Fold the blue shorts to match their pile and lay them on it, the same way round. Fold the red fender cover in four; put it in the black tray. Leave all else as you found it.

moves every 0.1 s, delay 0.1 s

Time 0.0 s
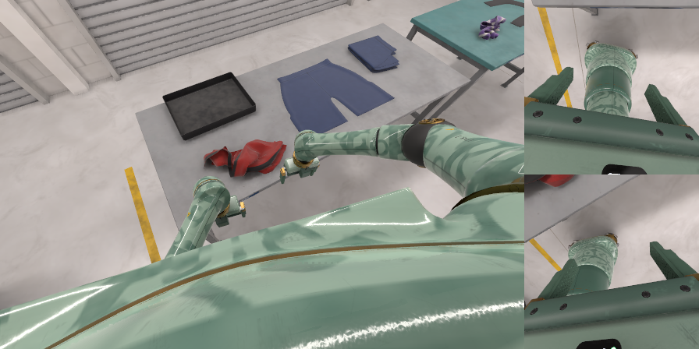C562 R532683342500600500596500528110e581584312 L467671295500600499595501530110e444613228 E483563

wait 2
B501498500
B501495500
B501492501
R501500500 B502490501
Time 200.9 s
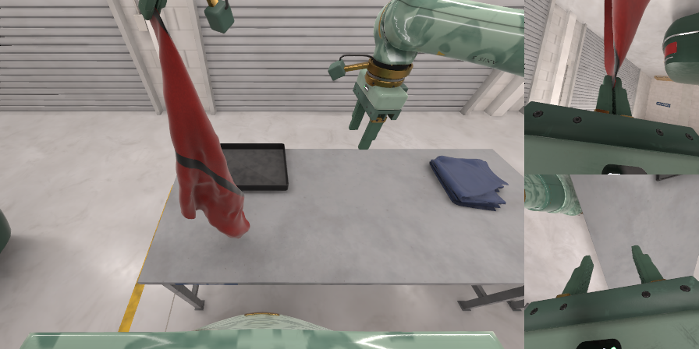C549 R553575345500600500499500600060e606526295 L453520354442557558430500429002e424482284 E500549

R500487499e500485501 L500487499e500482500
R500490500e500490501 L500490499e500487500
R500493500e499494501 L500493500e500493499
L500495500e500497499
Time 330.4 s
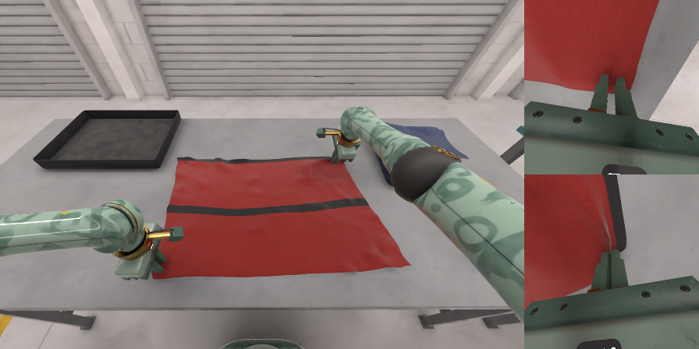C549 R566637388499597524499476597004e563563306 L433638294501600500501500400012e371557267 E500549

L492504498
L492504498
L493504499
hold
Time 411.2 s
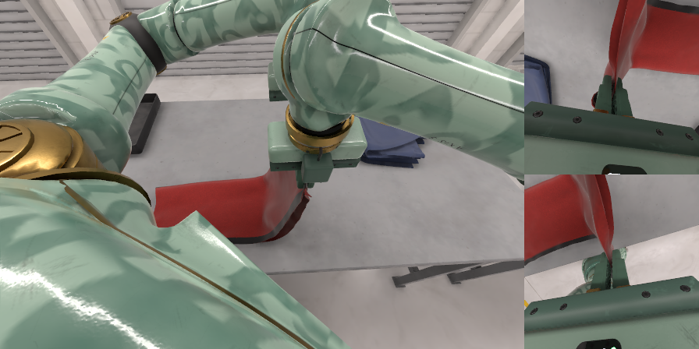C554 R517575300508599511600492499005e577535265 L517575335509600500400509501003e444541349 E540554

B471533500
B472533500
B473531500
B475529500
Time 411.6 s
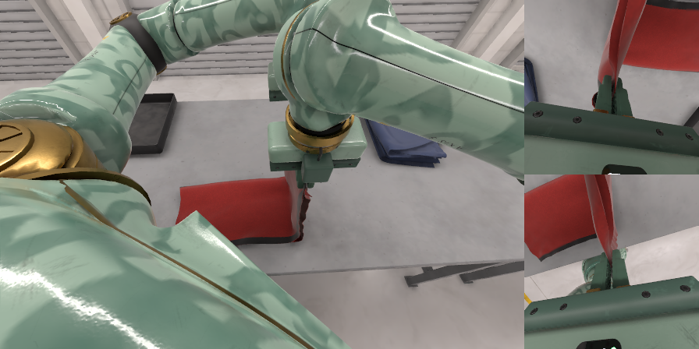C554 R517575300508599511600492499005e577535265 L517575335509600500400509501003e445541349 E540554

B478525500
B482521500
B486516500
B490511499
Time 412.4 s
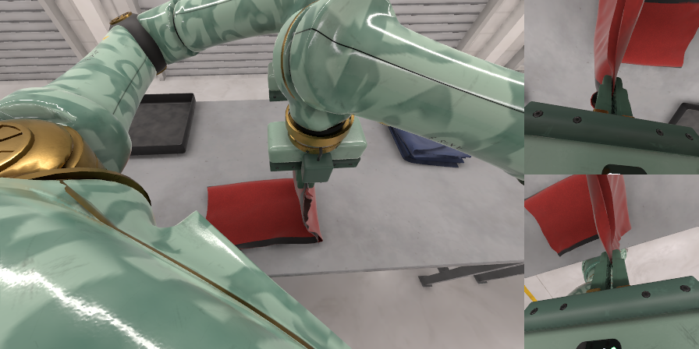C554 R517575300509599511600491499005e577535265 L517575335509600500400509501003e445541349 E540554

hold
hold
hold
hold
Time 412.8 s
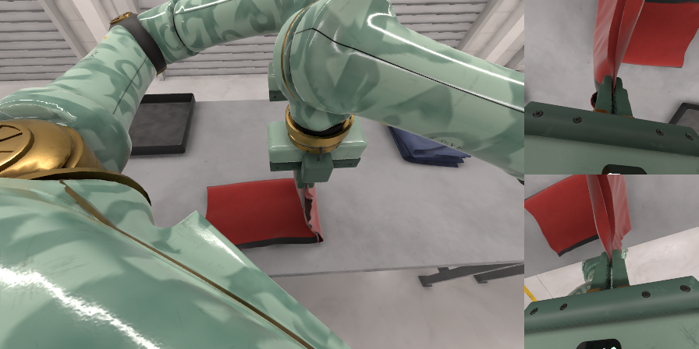C554 R517575300508599511600492499005e577535265 L517575335509600500400509501003e445541349 E540554

hold
hold
R501499500 L501499499 B499501500
R503500500 L503500500 B498502500
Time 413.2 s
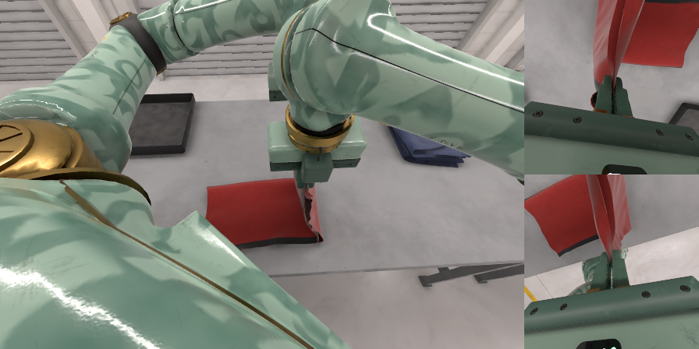C554 R517575300508599511600492499005e577535265 L517575335509600500400509501003e444541349 E540554

R504500499 L503500500 B498503500
R504499499 L504499500 B497503500
R505499500 L505499500 B496503500
R506499500 L506499499 B496504500
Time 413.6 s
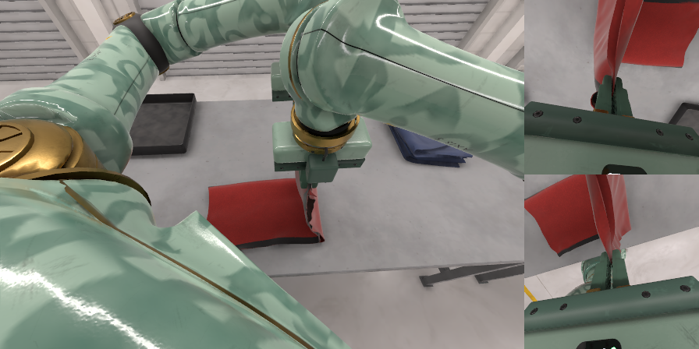C554 R519575300508599511600492499005e578535264 L518575335509600500400509501003e446541349 E540554

R506500500 L507499499 B495505500
R507500500 L508500501 B494506500
R509499500 L508500500 B494507500
R510499500 L509499499 B494507500
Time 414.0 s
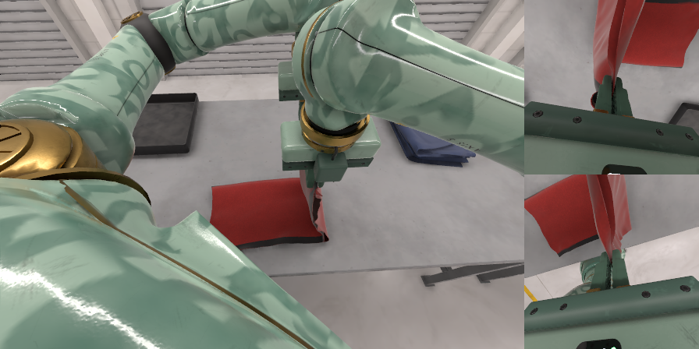C554 R521575300508599511600492499005e580535263 L521575336509600500400509501003e449541349 E540554

R510500500 L510499500 B493507500
R511500500 L512499500 B492508500
R511499500 L512499500 B492509500
R512499501 L512499501 B491509500
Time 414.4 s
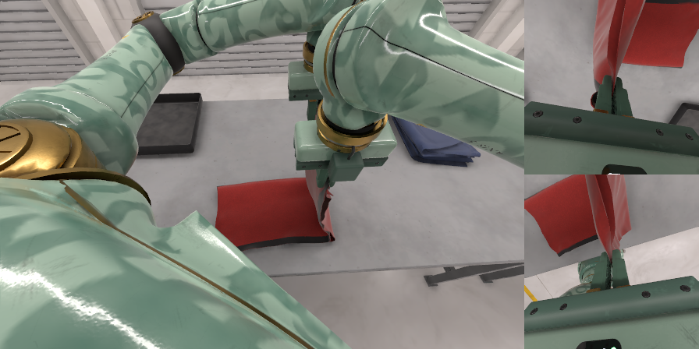C554 R526575301508599511600492499005e584536262 L526575336509600500400509501003e454541349 E540554

R513499501e508505495 L513500501 B491509500
R514499500 L514500500 B491510500
R514500500 L514499500 B490511500
R514500501 L514499501 B489511500
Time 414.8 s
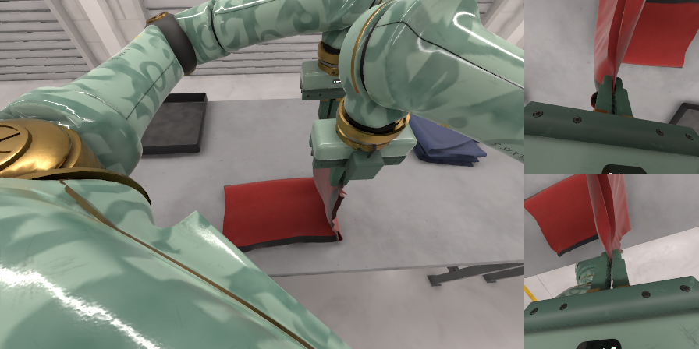C554 R532575301508599511600492499005e588537259 L532576336509600500400509501003e459541349 E540554

R514499500 L514499500 B489511500
R516499500 L516499500 B489511500
R517500501 L517499500 B489511500
R516500501 L516499501 B489512500
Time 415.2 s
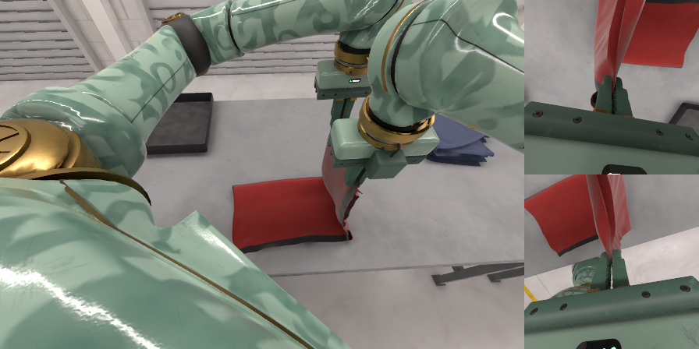C554 R539575302508599511600492499005e592538256 L539575337509600500400509501003e466541348 E540554

R516499500 L516499501 B489512500
R516499501e508506493 L516499501 B488512500
R517499501 L517499500 B488512500
R517500500 L517499500 B488513499
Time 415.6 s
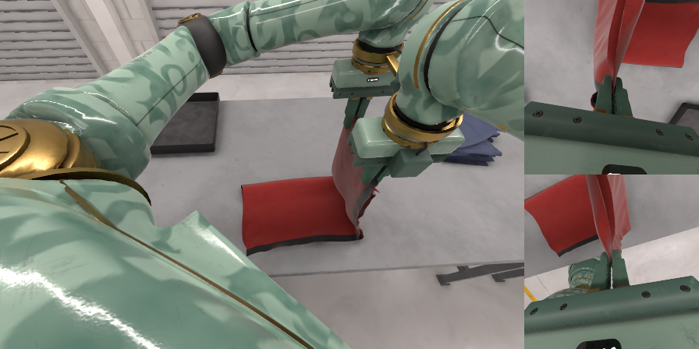C554 R546575302508599511600492499005e596540253 L546575337509600500400509501003e473541346 E540554

R516500500 L517500500 B488513499
R516499501 L517500501 B488512500
R517499501 L516499501 B488512501
R517499500 L516499500 B489512500
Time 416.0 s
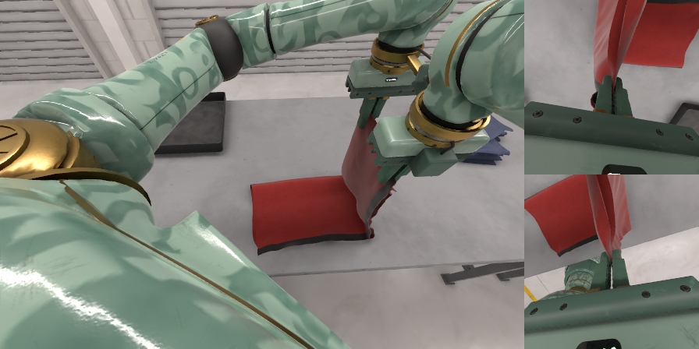C554 R554575302508599511600492500005e600541249 L554576338509600500400509501003e480541344 E540554

R516500501 L516499500 B489512500
R516500501 L517499501 B489512500
R516499500e505506494 L516499500 B489512500
R515499500 L515499500 B489512500
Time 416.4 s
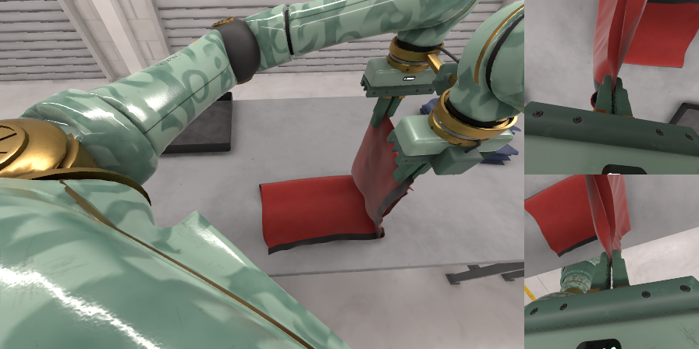C554 R561575303508599511600492499005e603543246 L561575338509600500400509501003e487541341 E540554

R515500501 L515499501 B489511500
R515499501 L515499501 B489511500
R514499500 L514499500501500499500 B490510500
R513499500 L513499500 B491510500
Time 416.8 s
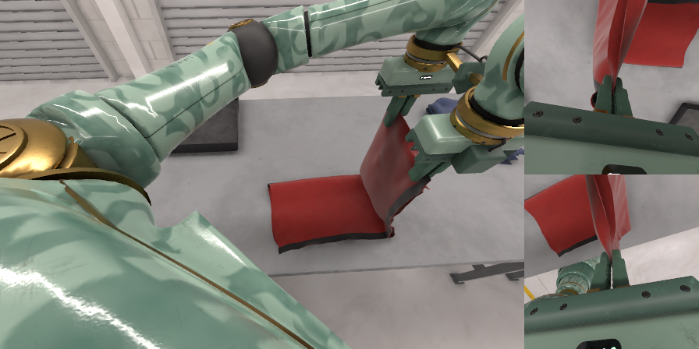C554 R568575304508599511600492499005e605545244 L568575339508600500400508501003e494540337 E540554

R513500501 L513500500 B491510500
R512500501 L513500500 B491509500
R511499500 L512499500 B491508500
R511499500 L511498500 B492508500
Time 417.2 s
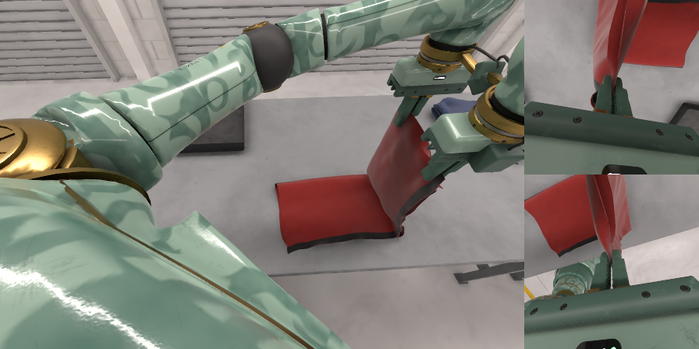C554 R574575304508599511600492499005e606545241 L573576339509600500400509501003e499540333 E540554

R510499500 L510499500 B493508500
R509500501 L509500501 B493507500
R509500501 L508499501 B494507500
R508499499 L508498499 B495506500
